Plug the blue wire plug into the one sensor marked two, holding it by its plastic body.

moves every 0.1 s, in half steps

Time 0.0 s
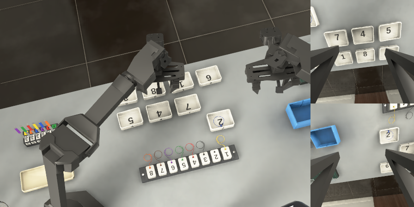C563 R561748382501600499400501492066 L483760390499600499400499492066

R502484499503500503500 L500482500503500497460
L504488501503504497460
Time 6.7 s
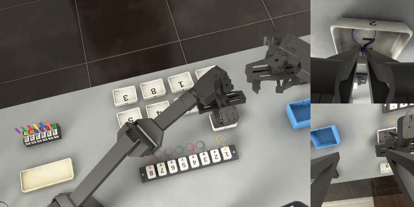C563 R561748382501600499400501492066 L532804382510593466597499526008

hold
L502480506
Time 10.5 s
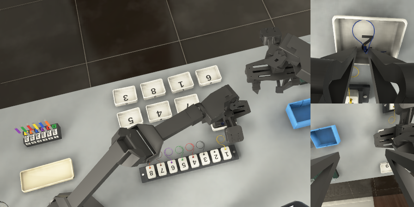C563 R561748382501600499400501492066 L532805381501600498597500524016

L516438497
L516442497
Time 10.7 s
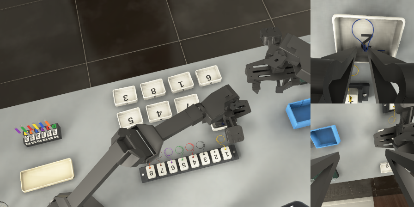C563 R561748382501600499400501492066 L532804381501600498597499524016

L511446503505500488500
L507446508
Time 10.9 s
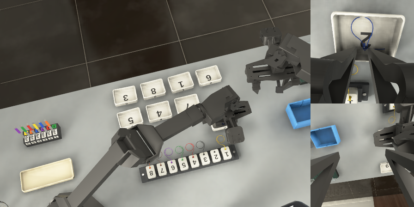C563 R561748382501600499400501492066 L532805381501600498597499524016

hold
hold
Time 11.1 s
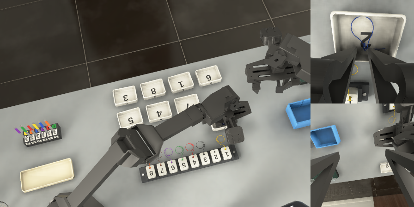C563 R561748382501600499400501492066 L532805381502600498597499524016

hold
hold
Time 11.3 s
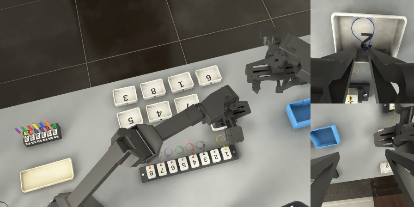C563 R561748382501600499400501492066 L532805381502600498597499524016

L504466507504498492500
L501486504503496495500
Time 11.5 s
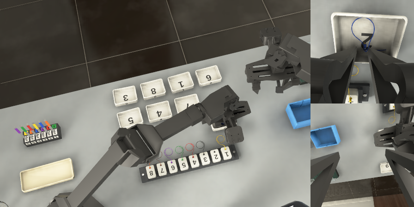C563 R561748382501600499400501492066 L532805381502600498597499524016

L503490503501494496500
L504488505
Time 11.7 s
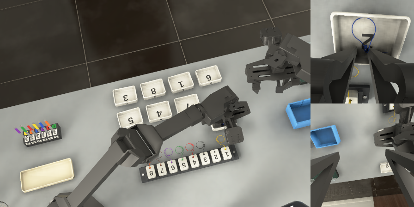C563 R561748382501600499400501492066 L532806381502600497597499526016

L504490505
L504492505
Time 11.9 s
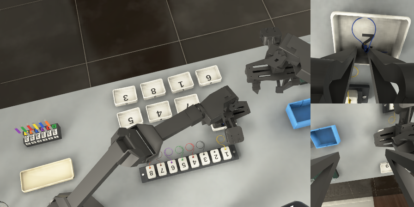C563 R561748382501600499400501492066 L532806381502600497597499526016

hold
L503494503501498497484
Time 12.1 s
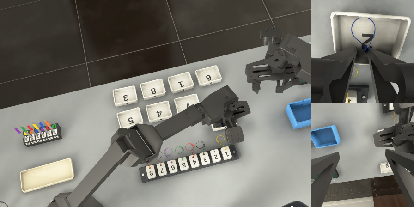C563 R561748382501600499400501492066 L532806381502600497597498526016

hold
hold
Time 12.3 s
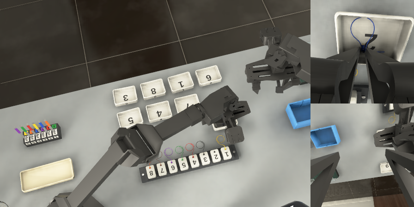C563 R561748382501600499400501492066 L532806381502600497596498526004

hold
hold
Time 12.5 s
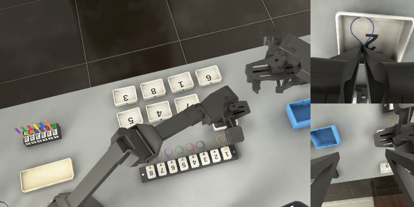C563 R561748382501600499400501492066 L532806381502600497596498526003

hold
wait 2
L506456506505498494508
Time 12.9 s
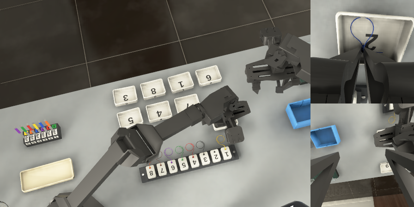C563 R561748382501600499400501492066 L532806381502600497596498526003

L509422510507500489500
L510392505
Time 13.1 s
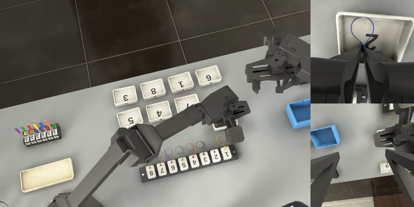C563 R561748382501600499400501492066 L532806381502600497596499527003

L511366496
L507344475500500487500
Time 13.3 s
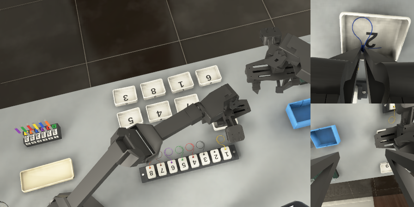C563 R561748382501600499400501492066 L532804381502600497596499527003

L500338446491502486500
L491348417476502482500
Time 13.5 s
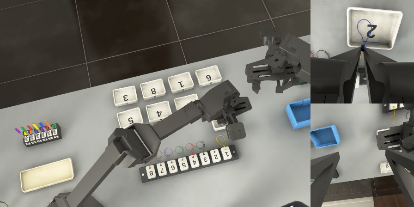C563 R561748382501600499400501492066 L531794378502600494596499527004

L484366396462502478500
L482402382451502478500
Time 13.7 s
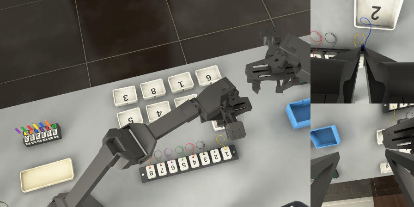C563 R561748382501600499400501492066 L531787370505599485596499526004

L483440378444504475500
L484490388441502479500
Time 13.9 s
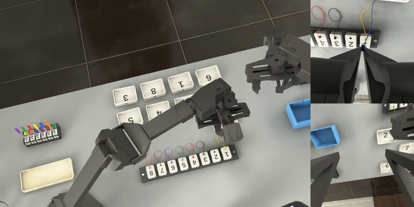C563 R561748382501600499400501492066 L529784363508596473597499526004

L485530404438502482500
L486542429441500485500
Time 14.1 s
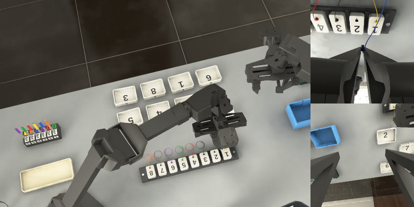C563 R561748382501600499400501492066 L528787354511589457597500525004

L490536453445500486500
L494534475459498490500
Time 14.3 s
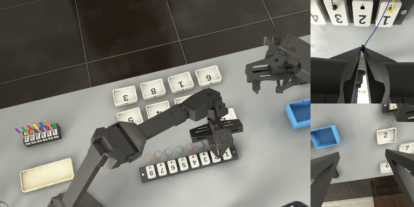C563 R561748382501600499400501492066 L527791347515579440597500524004

L496528489475498493500
L499514496486498496500
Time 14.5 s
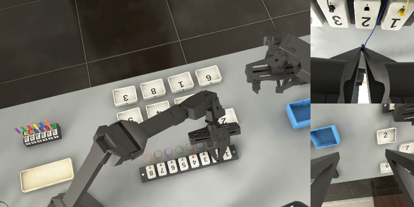C563 R561748382501600499400501492066 L526794346516573434597500524004

hold
hold
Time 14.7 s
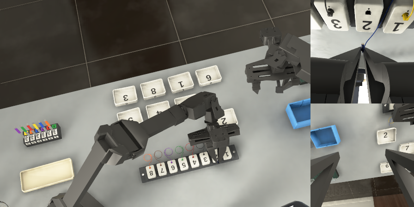C563 R561748382501600499400501492066 L526795346517571432597501524003

hold
L502496499499498496500
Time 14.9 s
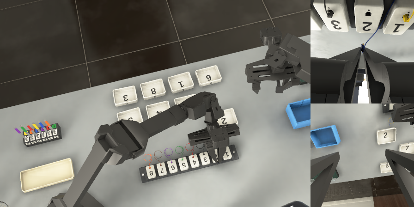C563 R561748382501600499400501492066 L526796346517571432597501525003

L504500501497496497500
L507508502494496495500
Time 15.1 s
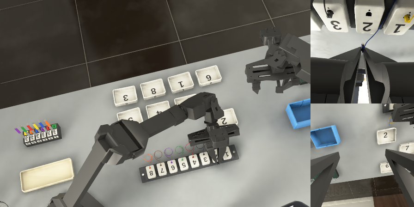C563 R561748382501600499400501492066 L526796345517571432597501525003

L508512504494494495500
L507508508494496494500
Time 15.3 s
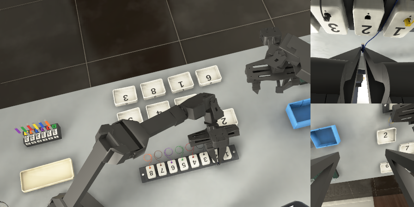C563 R561748382501600499400501492066 L527797345518570431597501525003

L505500511
L504496513
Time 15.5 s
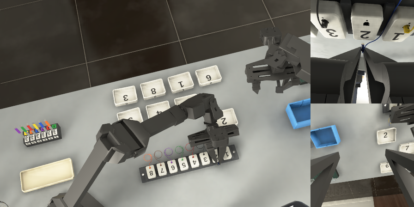C563 R561748382501600499400501492066 L527798346519568430596500527003

L502492514
L502488514
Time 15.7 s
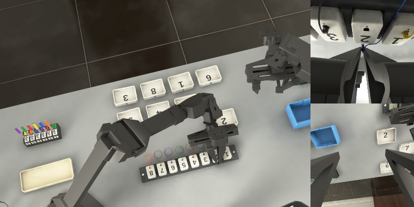C563 R561748382501600499400501492066 L527799346519568429596500527003

L502486514
L503484516
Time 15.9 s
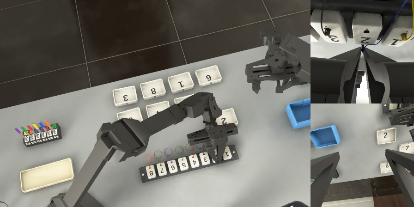C563 R561748382501600499400501492066 L526799347520568429596500527003

L503484516
L502484518501498497500
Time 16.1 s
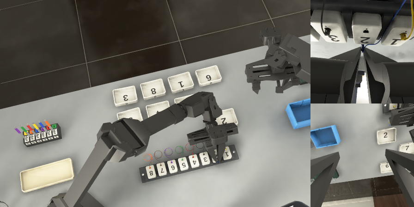C563 R561748382501600499400501492066 L526799347519568429596500526004

L502484520
L500486521
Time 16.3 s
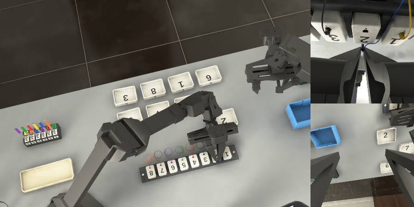C563 R561748382501600499400501492066 L526798348519567429596501526004

L502484520
L503468518505498494500
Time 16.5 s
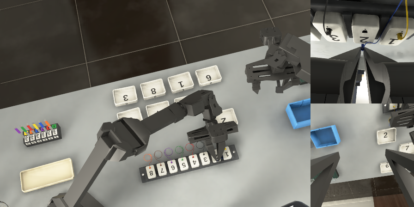C563 R561748382501600499400501492066 L526798348519567429596501527004

L505454517508498491500
L508450512512500492500
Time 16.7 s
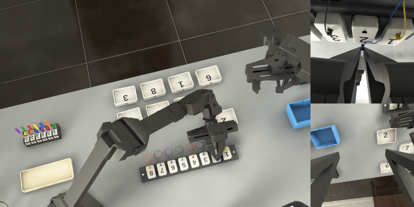C563 R561748382501600499400501492066 L526798349519567429596501527004

L507448508517500493500
L507440510524500495500
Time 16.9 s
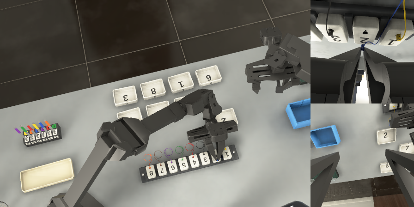C563 R561748382501600499400501492066 L526798349519569430596501527004

L509432514532500496500
L507430523537500499500
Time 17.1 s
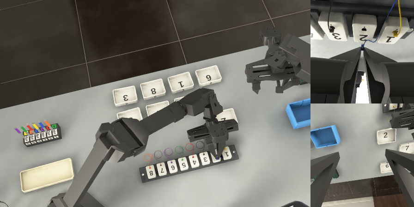C563 R561748382501600499400501492066 L526796350518573434596501527004

L507432529541500498500
L506440534541500498500
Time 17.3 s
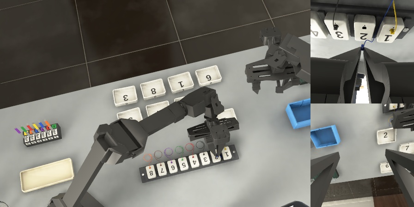C563 R561748382501600499400501492066 L526795351515579440596501527004

L505450530539500498500
L503456524535500498500
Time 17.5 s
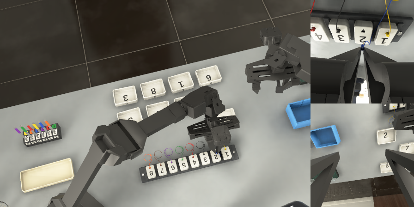C563 R561748382501600499400501492066 L525795354514584447596501527003

L505458517528500496500
hold
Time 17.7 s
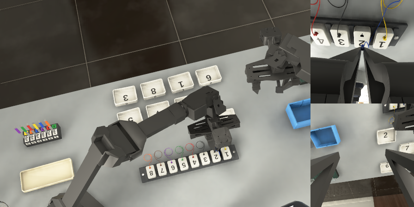C563 R561748382501600499400501492066 L525795355512588453596500526003

hold
hold
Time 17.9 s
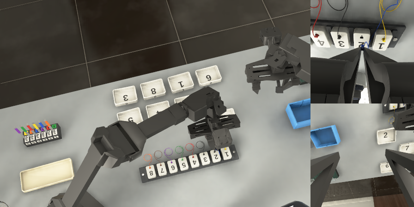C563 R561748382501600499400501492066 L525795356512589455596500526003

hold
L505472503498500492490
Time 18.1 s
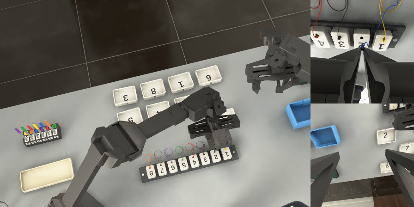C563 R561748382501600499400501492066 L525795356512589456596500526003

L502486506487500492500
L500492506478500490500
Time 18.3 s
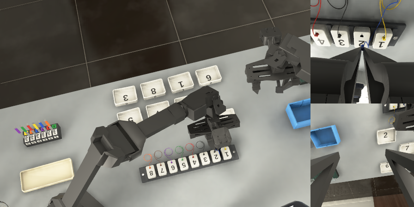C563 R561748382501600499400501492066 L525794355513587452597500526003

L499500509471498488500
L500500508471498488500
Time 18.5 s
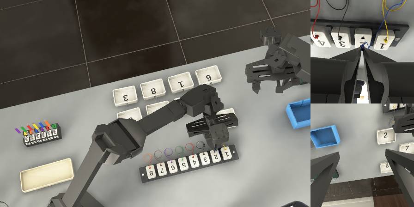C563 R561748382501600499400501492066 L524796356515582445596500526003

L502496508476498489500
hold
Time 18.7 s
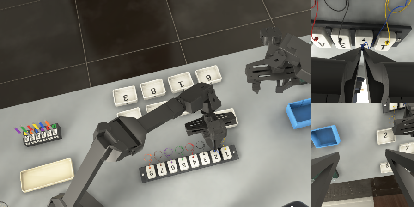C563 R561748382501600499400501492066 L524796356517578440596500527003

L504488505492500494500
L506486505
